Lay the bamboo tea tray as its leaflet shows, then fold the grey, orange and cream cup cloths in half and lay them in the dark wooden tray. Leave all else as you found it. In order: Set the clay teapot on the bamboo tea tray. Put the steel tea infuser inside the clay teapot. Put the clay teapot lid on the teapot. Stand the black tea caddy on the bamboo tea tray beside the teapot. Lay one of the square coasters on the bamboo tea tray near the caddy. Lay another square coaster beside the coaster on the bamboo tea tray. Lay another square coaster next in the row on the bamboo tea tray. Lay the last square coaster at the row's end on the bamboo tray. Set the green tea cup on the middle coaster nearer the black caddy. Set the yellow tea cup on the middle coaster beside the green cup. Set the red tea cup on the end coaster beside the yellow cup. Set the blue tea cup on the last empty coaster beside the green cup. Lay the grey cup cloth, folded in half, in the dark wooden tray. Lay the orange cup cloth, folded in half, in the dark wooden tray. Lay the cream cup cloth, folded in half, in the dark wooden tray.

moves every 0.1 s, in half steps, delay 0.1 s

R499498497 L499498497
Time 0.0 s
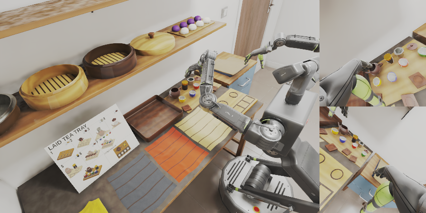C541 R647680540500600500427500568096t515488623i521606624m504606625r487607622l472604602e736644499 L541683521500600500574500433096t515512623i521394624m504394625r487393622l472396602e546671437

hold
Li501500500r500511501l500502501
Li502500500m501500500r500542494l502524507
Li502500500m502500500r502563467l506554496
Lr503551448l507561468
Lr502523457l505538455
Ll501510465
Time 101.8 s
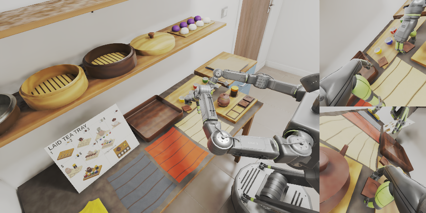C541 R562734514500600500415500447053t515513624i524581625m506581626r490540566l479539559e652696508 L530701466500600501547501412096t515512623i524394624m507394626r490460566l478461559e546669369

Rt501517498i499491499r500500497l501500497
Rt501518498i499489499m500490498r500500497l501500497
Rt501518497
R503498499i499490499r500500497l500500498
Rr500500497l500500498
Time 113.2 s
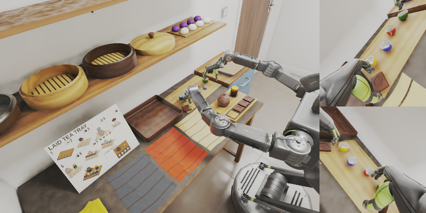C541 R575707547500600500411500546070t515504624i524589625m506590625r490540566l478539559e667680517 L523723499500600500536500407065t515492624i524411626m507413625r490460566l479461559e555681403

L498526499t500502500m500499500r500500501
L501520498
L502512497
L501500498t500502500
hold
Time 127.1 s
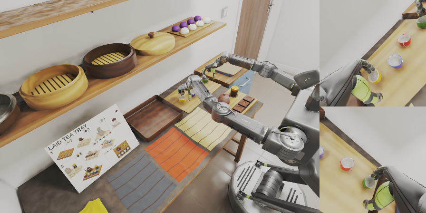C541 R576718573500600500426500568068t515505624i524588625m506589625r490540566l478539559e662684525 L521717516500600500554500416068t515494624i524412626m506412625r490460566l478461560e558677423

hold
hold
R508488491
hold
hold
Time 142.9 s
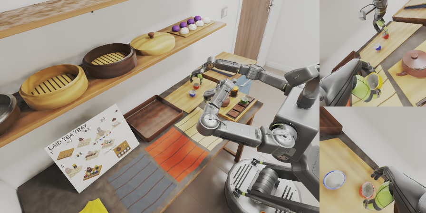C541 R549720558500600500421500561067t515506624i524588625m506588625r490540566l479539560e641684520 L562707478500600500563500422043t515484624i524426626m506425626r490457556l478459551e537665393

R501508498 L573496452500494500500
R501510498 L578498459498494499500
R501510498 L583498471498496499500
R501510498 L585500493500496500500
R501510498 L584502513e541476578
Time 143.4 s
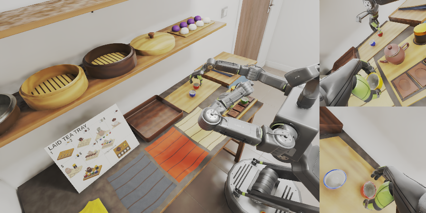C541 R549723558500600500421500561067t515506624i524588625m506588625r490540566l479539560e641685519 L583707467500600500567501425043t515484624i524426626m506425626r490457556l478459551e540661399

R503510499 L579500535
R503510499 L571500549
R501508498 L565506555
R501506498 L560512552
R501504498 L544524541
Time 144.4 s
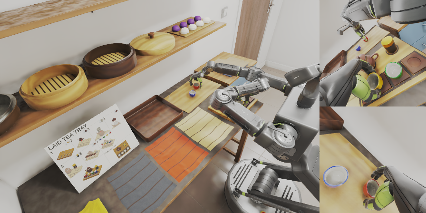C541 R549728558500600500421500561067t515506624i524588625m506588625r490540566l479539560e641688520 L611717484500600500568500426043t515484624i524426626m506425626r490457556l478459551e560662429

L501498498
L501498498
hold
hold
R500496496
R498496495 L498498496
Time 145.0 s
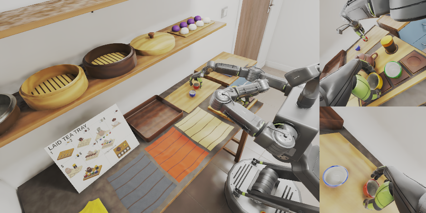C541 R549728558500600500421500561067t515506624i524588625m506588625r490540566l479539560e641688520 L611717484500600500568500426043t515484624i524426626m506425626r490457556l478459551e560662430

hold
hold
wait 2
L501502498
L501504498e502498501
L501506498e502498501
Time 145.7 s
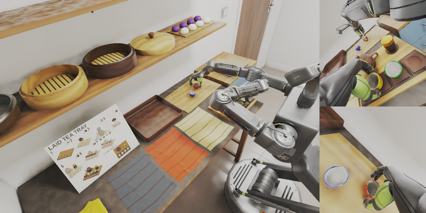C541 R549728558500600500421500561067t515506624i524588625m506588625r490540566l479539560e641688519 L610718484500600500568500426043t515484624i524426626m506425626r490457556l478459551e560662429

L501504498
R501498498 L501504498
L501506498
L501506498
L499504497
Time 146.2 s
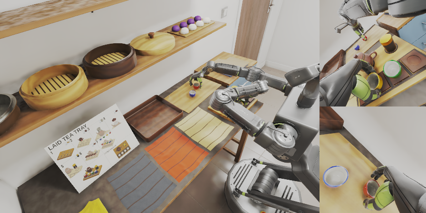C541 R549728558500600500421500561067t515506624i524588625m506588625r490540566l479539560e641688519 L611720484500600500568500426043t515484624i524426626m506425626r490457556l478459551e560663430

L499504497i499508499m500508498
L499498497
hold
hold
hold
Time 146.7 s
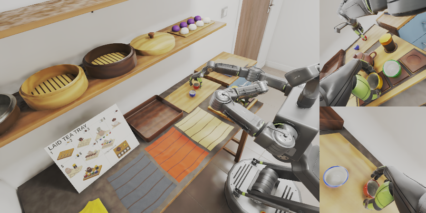C541 R549728558500600500421500561067t515506624i524588625m506588625r490540566l479539560e641688519 L611720484500600500568500426043t515484624i524426626m506425625r490457556l478459551e560663430

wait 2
Rt500506500i500495500m500495500 Lt501489499i499506499m500506499
Lt500496500i500502500m500502500
Rt500505500i500495500m500495500 Lt500501500i500499500m500499500
Rt500504500i500495500m500495500 Lt500503500i500497500m500497500
Rt500504500i500495500m500495500 Lt500505500i500495500m500495500
Rt500504500i500495500m500495500 Lt500508500i500489500m500491500r500502503l500500503
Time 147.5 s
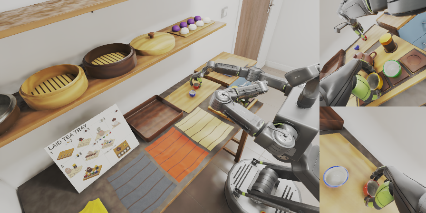C541 R549728558500600500421500561053t515513624i524581625m506581625r490540566l479539560e641688519 L611720484500600500568500426048t515487625i524424626m506423626r490457556l478459551e560663430

Rt500504500i500495500m500495500 Lt500504500i500492500m500493500r500502506l500501503
Rt500504500i500495500m500495500 Lr500500505l501503504
Rt500499500i500495500m500500499 Lr500500503l501502505
Ri500495500m500501500 Lr500500502l500500503
Rt500504500i500499500m500498500 Lr500500502l500499503
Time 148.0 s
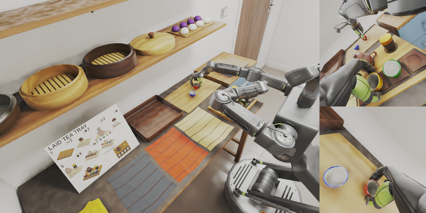C541 R549728558500600500421500561046t515514624i524574626m506577625r490540566l479539560e641688519 L611720484500600500568500426061t515492625i524415626m506415626r490459562l478461557e560663430

Rt501511499i499498499m500495499r500500499l500501498 Lr500500502l501500502
Rt501516498i499496499m500492498r500500497l501500497 Lr500500502l501500501
Rl501500497 Ll501500501
Ri499493499m500492498r500500497l501500497 Lr500501501l500500501
Rr500500497 Lr500501501
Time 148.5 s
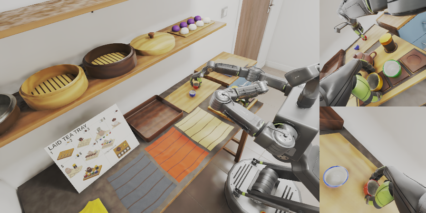C541 R549728558500600500421500561043t515517624i524574625m506576625r491540563l479539557e641688519 L611720484500600500568500426061t515492625i524415626m506415626r490459565l479461559e560663430

Rl500500498
Rr499500497l500500498 Lr500500501
hold
R501494498r500501497l500501498 L499496497
R502484497 L499488497
R504472493 L502478497
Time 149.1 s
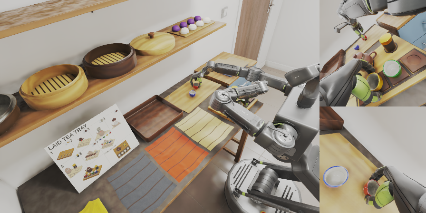C541 R549728558500600500421500561043t515516624i524573625m506575625r490540559l479540553e641688519 L611720484500600500568500426061t515492625i524415626m506415626r490459566l478461560e560663430

R508456491i500494499r499501499l500501499 L502466497
R509442489 L500458496t500495500i500504500m500504500
R513430482 L493450489
R519426474r500501499l500501499 L482448478498502499500t499500500i500499500m500501500
R531432458500496500500 L467462465498504499500t500496499i499502499m500503499r500500499l500500499
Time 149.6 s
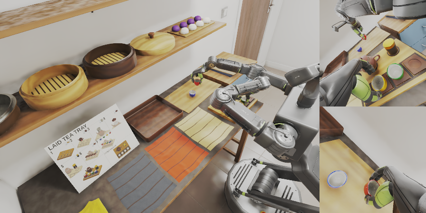C541 R551716556500600500421500561042t515517624i524572625m506576625r490542557l478541552e643683521 L610711483500600500568500426055t515488625i524418626m506418626r490459566l478461560e559658428

R540444442500492500500 L453480453500504500500t500501500i500500499m500501500r500501500l501500500
R545454433499492497500e544486523 L448492445500504500500t500495500i500504500m500503500r500500499l501500499
R547460430499492497500 L448494445500506500500t499500500i500501500m501500500r500500501l501500500
R547464430498490499500 L447494447m500500499
R547464430498490499500 L445494446500504500500t500501500m500499500e459508419
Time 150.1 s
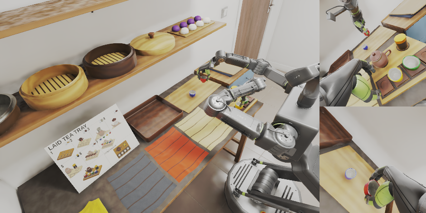C541 R561701541500600501418499557042t515517624i524572625m506576625r490542556l478542551e654679527 L598705471500600500564500423050t515485624i524420625m506420626r490460566l479461559e548658412

R548468428498492499500 L445494446500506500500e462510412
R547474425498492499500 L444494448e467516412
R546480423498492499500 L442496453500504500500t500495500i500502500m500502500r500500499e474520412
R547486421499492497500 L440498457499504502500t500498500m500503500
R545494420499490497500 L438500460499504502500t500495499i500502500
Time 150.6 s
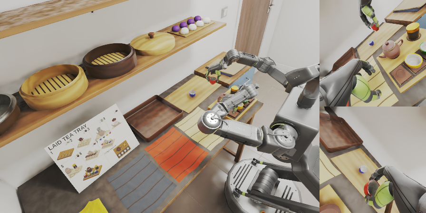C541 R574693522499600501413499550042t515517624i524572625m506576625r490542556l478542551e662677530 L582704457500600500561500421051t515486624i524420625m506420625r490460566l479461559e537661389

R544498419498492499500e510496503 L437500465t500501500
R544500419498492499500e506492501 L435502468500502500500t500501500
R543500421499492497500e500492500 L433502469500504500500
R543500421499492497500e494494499 L433502469
R544498419498490499500e490494497 L434500470500502500500
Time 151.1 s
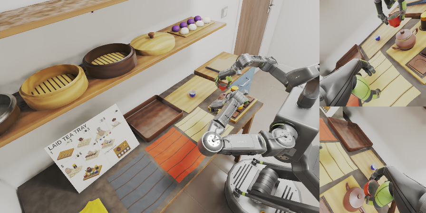C541 R585693500500600501410500543042t515517624i524572625m506576625r490542556l478542551e665676531 L564705448500600500558500419047t515484624i524422625m506422625r490460566l479461559e535669365

R544502419498490499500e487490495 L434502470500504500500
R542508422498492499500 L433502471
R534522427498494499500e482486492 L433500471500502500500
R528542435e485486494 L436502471500504500500
R515562453501498498500e481506494 L438502472499504502500
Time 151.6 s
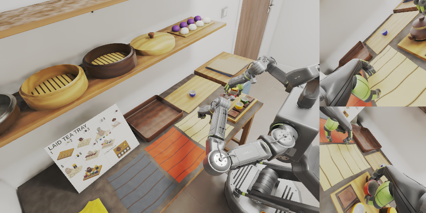C541 R596696478500600500407500536042t515517624i524572625m506576625r490542556l478542551e661673529 L544706440501600500556500417047t515484624i524422625m506422625r490460566l479461559e538675347

R504572468e479530497 L443500475499502502500
R500570484498498499500 L452500480500502500500
R501560494 L459500484
R504544500 L470498488
R504528500 L482498492
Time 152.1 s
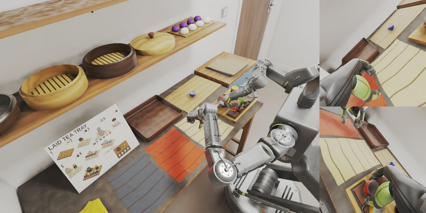C541 R597714470501600500406500535042t515517624i524572625m506576625r490542556l478542551e657680528 L529707433501600500554500416047t515484624i524422625m506422625r490460566l479461559e542677338

R503514499 L491498495
L499498497
hold
hold
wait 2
R503498502 L505498503500502500500
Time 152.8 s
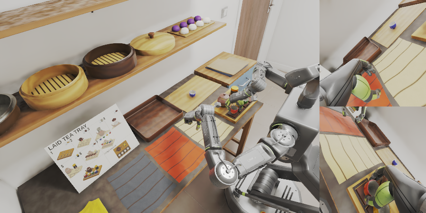C541 R597718470500600500406500535042t515517624i524572625m506576625r490542556l478542551e657683528 L526707432500600500554500416047t515484624i524422625m506422625r490460566l479461559e542678337

R504500505 L507496504
L505496503
hold
hold
hold
R503500499503500502500
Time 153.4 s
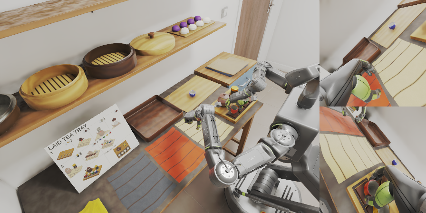C541 R597718471500600500406500535042t515517624i524572625m506576625r490542556l478542551e658683529 L526707432500600500553500415047t515484624i524422625m506422625r490460566l479461559e542678338

R504502498508500502500
R502504497508500502500
R501506498
R502506501
R503506502
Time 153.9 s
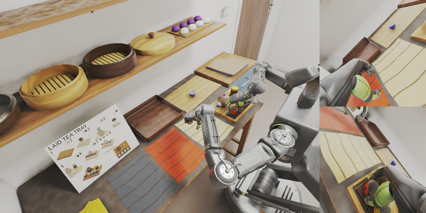C541 R597720471499600505406498535042t515517624i524572625m506576625r490542556l478542551e656683528 L526707432500600500553500415047t515484624i524422625m506422625r490460566l479461559e542678338

R504506500
R503506499
R502506501
R502498501
hold
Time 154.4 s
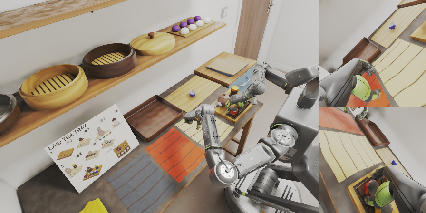C541 R597721471499600505406497535042t515517624i524572625m506575625r490542556l478542551e656684528 L526706432500600500553500415047t515484624i524422625m506422625r490460566l479461559e542678338

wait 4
Rt500511498i499497499m500494499r500501500
Rt500504500i500499500m500498500
Rt500499500i500501500m500501500r500499500
Rt500497500i500503500m500503500r500499500
Rt500495500i500505500m500505500
Rt500492500i500511500m500509500r500499502l500499501
Rt500495500m500506500r500499506l501498505
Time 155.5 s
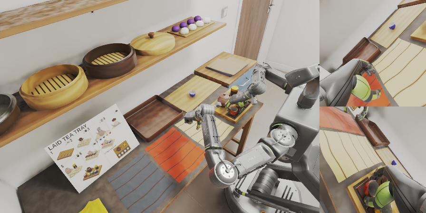C541 R597721471499600505406498535051t515512624i524576625m506580625r490542556l478542551e656684528 L526707432500600500553500415047t515484624i524422625m506422625r490460566l479461559e542678338

Rr500500505l500498504
Ri499502500r500499503l501498506
Rr500500502
Rr500500502l501500504
Rr500500502l500500502
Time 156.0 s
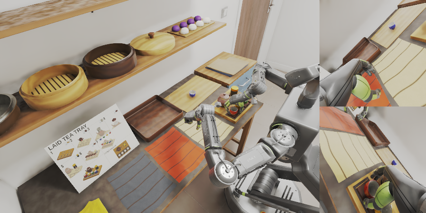C541 R597721471499600505406498535061t515509624i524585625m506585625r490541562l479539558e656684528 L526707432500600500553500415047t515484624i524422625m506422625r490460566l479461559e542678338

Rr500500502
Rt500501500r500500502
R503488499r500500502
R503476499
R502460501497500501500
R502448501496500500500
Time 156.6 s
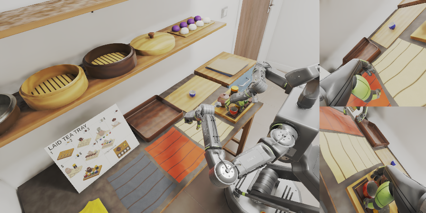C541 R597718471499600505406498535060t515509624i523585625m506585625r490541566l478539560e656683528 L526707432500600500553500415047t515484624i524422625m506422625r490460566l479461559e542678338

R499436506496502500500
R491428511494502499500t500496500i500504500m500504500
R472440530496502500500
R451462550497502501500
R439484562499504502500
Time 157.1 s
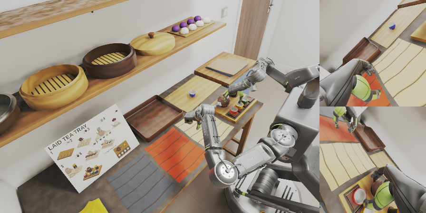C541 R592702475500600500407500536067t515506624i523588625m506588625r490541566l478539560e657675528 L526706432500600500553500415047t515484624i524422625m506422625r490460566l479461559e542678338

R436496567
R435500566502504501500e497502498
R436500565502506501500
R436498565501506503500
R436500565501504503500
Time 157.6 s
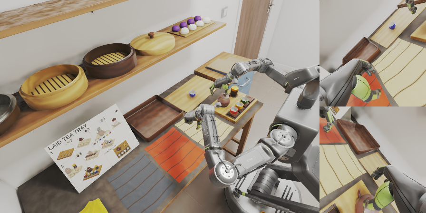C541 R574701493500600500408500540068t515505624i523588625m506588625r490541566l478539560e657676528 L526707432501600500553500415047t515484624i524422625m506422625r490460566l479461559e542678338

R436500565501504503500
R435500566501506503500
R436504565
R437510566502504501500e469498482
R440520565501504503500e469500482
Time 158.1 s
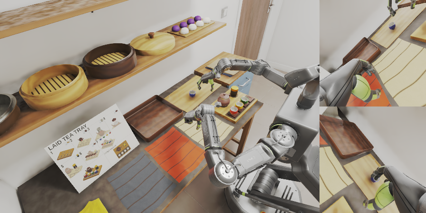C541 R556702512500600500410501543068t515505624i523588625m506588625r490541566l478539560e649678525 L526707432500600500553500415047t515484624i524422625m506422625r490460566l479461559e542678338

R446528563501504503500
R453540558
R459548552502502501500
R466544543
R473536535501502503500
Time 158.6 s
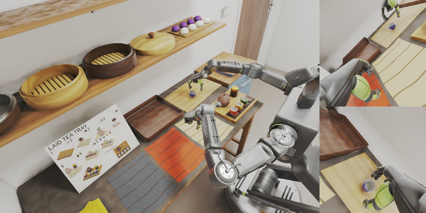C541 R543712528501600500411501546068t515505624i523588625m506589625r490541566l478539560e641680519 L526707432500600500553500415047t515484624i524422625m506422625r490460566l479461559e542678338

R482526527
R489518519
R495508509
hold
hold
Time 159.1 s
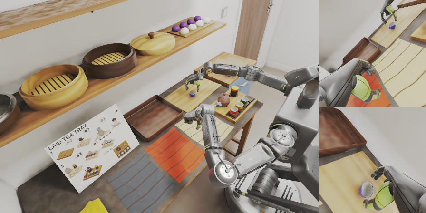C541 R539718533500600500411500546068t515505624i523588625m506589625r490541566l478539560e636683516 L526707432500600500553500415047t515484624i524422625m506422625r490460566l479461559e542678337

R502508501t500501500i500499500m500499500
R499520502
R499530502
R501532503
R502528501
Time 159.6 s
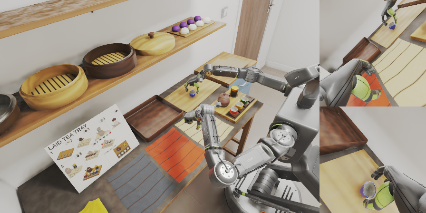C541 R538723534500600500411500546066t515506624i523588625m506588625r490541566l478539560e636685516 L526707432500600500553500415047t515484624i524422625m506422625r490460566l479461559e542678337

R502524501
R503512499
hold
hold
Rt500505500i500494500m500495500
hold
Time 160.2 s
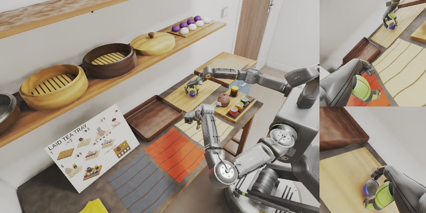C541 R538728534500600500411500546066t515506624i523588625m506588625r490541566l478539560e636688516 L526707432500600500553500415047t515484624i524422625m506422625r490460566l479461559e542678337

Rt500505500i500495500m500495500
Rt500505500i500495500m500495500
Ri500495500m500495500
Rt500504500i500495500m500495500
Rt500504500i500495500m500495500
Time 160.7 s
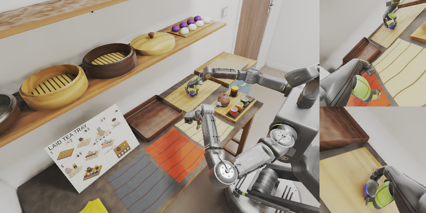C541 R538728534500600500411500546051t515513624i523579625m506580625r490541566l478539560e636688516 L526707432500600500553500415047t515484624i524422625m506422625r490460566l479461559e542678337

Rt500504500i500496500m500495500
Rt500499500i500495500m500499500
Rt500504500i500499500m500499499
Rt501509499i500498500m500497499r500500498l501501498
Rt501515498i500497499m500494498r500500497
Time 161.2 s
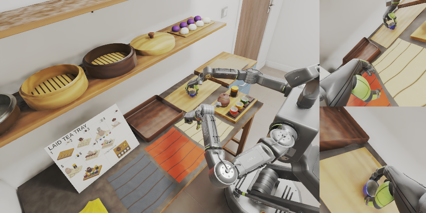C541 R538728534500600500411500546046t515514625i524574625m506576625r490541566l478539560e636688516 L526707432500600500553500415047t515484624i524422625m506422625r490460566l479461559e542678337

Ri499495499l501500497
Rt501514498i499493499m500492498r500500497l500500497
Rr500500497
Rr500500497l500500498
Rr500500497l501501498
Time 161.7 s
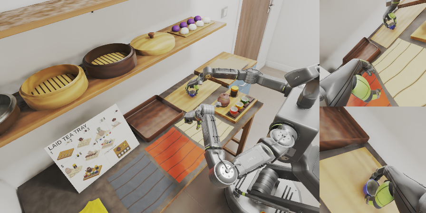C541 R538728534500600500411500546043t515517624i523574625m506576625r490541561l479540556e636688516 L526707432500600500553500415047t515484624i524422625m506422625r490460566l479461559e542678337

hold
R504486500r500501497l500501498
R509474500
R512458500
R514446499r499501499l500501498e505468507
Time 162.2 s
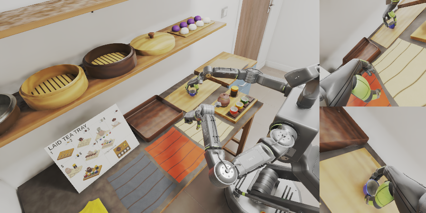C541 R539725534500600500411500546043t515517624i523574625m506576625r491541558l479541553e637687516 L526707432501600500553500415047t515484624i524422625m506422625r490460566l479461559e542678337

R519432499
R528428500
R549440498500496500500r500501499
R569454496500492500500
R582470498500490500500
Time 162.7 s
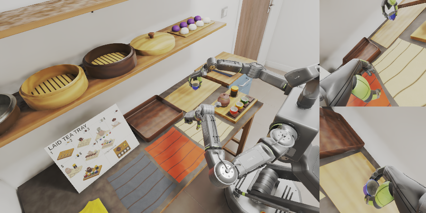C541 R545709533499600500411499545043t515517624i523574625m506576625r490542556l478542551e642680521 L526707432501600500553500415047t515484624i524422625m506422625r490460566l479461559e542678337

R586480498500488500500
R587486496498488499500
R588488495499488497500e580502529
R588488495498488499500
R588486495498488499500
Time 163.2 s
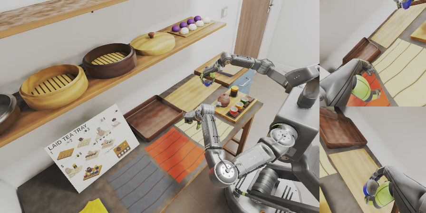C541 R568704532499600501407499536043t515517624i523574625m506576625r490543556l478542551e663681531 L526706432501600500553500415047t515484624i524422625m506422625r490460566l479461559e542677337

R586488494499488497500
R587488489500488500500
R586492482500488500500
R584494474498488499500
R581496467498488499500
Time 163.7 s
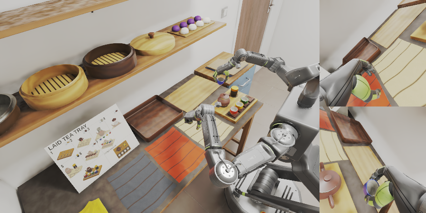C541 R591701530499600501403499526043t515517624i523574625m506576625r490543556l478542551e685682534 L526707432500600500553500415047t515484624i524422625m506422625r490460566l479461559e542677337

R579498462498488499500
R578498459499490497500
R577498458499490497500
R577500458498488499500
R577500458500488500500
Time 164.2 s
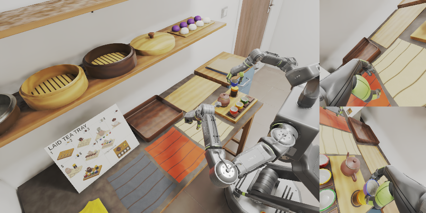C541 R612700519500600500401500515043t515517624i523574625m506576625r490543556l478542551e705683532 L526706433500600500553500415047t515484624i524422625m506422625r490460566l479461559e542677337

R574504459500490500500
R571514460498490499500
R561534466498492499500
R546550471498494499500
R529556482
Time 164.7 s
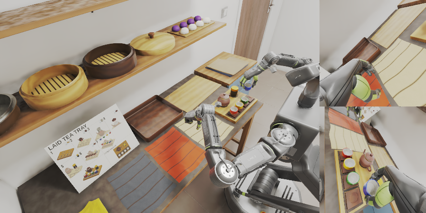C541 R632704509500600501400499506043t515517624i523574625m506576625r490543556l478542551e726682523 L527706432500600500553500415047t515484624i524422625m506422625r490460566l479461559e542677337

R515552490
R507540495
R505528496
R501514498
hold
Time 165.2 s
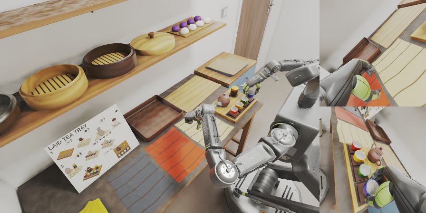C541 R636717506500600500400500504043t515517624i523574625m506576625r490543556l478542551e735681518 L527706432500600500553500415047t515484624i524422625m506422625r490460566l479461559e542677337

R500498500
hold
Rt500514498m500493499
hold
hold
R497500501
